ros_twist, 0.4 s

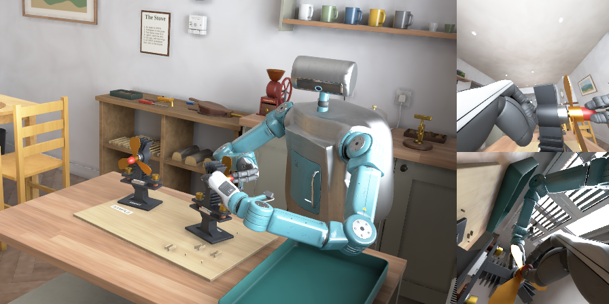R 481 87 181, 91 41 0, -39 88 27, 9, tips 16 34 124, 22 57 126, 4 59 126. L 578 132 187, 4 -93 -37, -59 28 -76, 0, tips 21 -44 80, 17 -50 125, 6 -43 74. Base. Camera 1107 1401 707, -40 -87 -29, -92 40 7

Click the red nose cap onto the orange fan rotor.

right_twist: {linear: {x: -0.031, y: -0.012, z: -0.001}, angular: {x: 0.00, y: 0.00, z: 0.00}}
right_gripper: {position: 0.011}
right_thumb: {thumb_x: -0.001, thumb_y: -0.039, thumb_z: 0.011}
right_index: {index_x: 0.004, index_y: 0.030, index_z: 0.007}
right_middle: {middle_x: -0.001, middle_y: 0.019, middle_z: 0.005}
left_twist: {linear: {x: 0.054, y: 0.024, z: 0.001}, angular: {x: 0.00, y: 0.00, z: 0.00}}
left_gripper: {position: 0.000}
left_thumb: {thumb_x: 0.000, thumb_y: 0.000, thumb_z: 0.000}
left_index: {index_x: 0.004, index_y: 0.017, index_z: -0.011}
left_middle: {middle_x: 0.000, middle_y: 0.000, middle_z: 0.000}
cmd_vel: {linear: {x: 0.000, y: 0.000}, angular: {z: 0.000}}
